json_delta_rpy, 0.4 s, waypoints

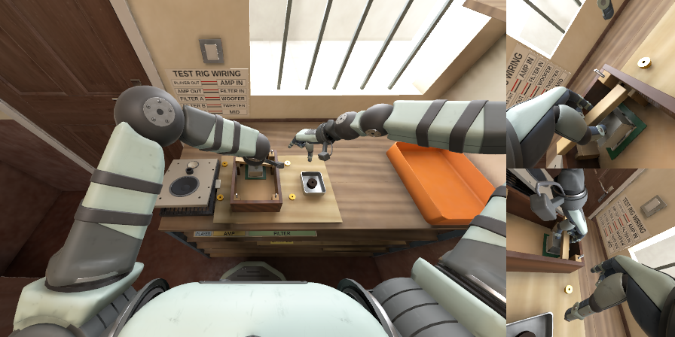R 524 -168 169, 1 0 -100, 70 71 1, 52, tips 12 -5 105, 12 84 105, 5 36 62, -8 34 55. L 536 -13 89, 2 3 -100, -100 2 -2, 17, tips 12 -18 104, 12 -60 105, 6 -36 56, -8 -35 50. Base. Head 0 55. Camera 128 0 636, 57 0 -82, 0 -100 0

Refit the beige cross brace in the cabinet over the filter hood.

{"right": {"position": {"x": -0.2, "y": -1.0, "z": -0.2}, "thumb": {"thumb_x": 0.1, "thumb_y": 0.7, "thumb_z": 0.0}, "index": {"index_x": 0.0, "index_y": -0.1, "index_z": 0.2}, "middle": {"middle_x": 0.0, "middle_y": -0.1, "middle_z": -0.4}, "ring": {"ring_x": 0.0, "ring_y": 0.0, "ring_z": 0.1}}, "left": {"position": {"x": 0.8, "y": 5.6, "z": 13.1}, "rotation": {"roll": 9.3, "pitch": 1.0, "yaw": 1.7}, "grip": 0.27, "thumb": {"thumb_x": 0.0, "thumb_y": 3.9, "thumb_z": 0.4}, "index": {"index_x": -0.1, "index_y": -2.8, "index_z": 0.4}, "middle": {"middle_x": 0.0, "middle_y": 0.2, "middle_z": 6.3}, "ring": {"ring_x": 0.0, "ring_y": 0.9, "ring_z": 4.4}}}
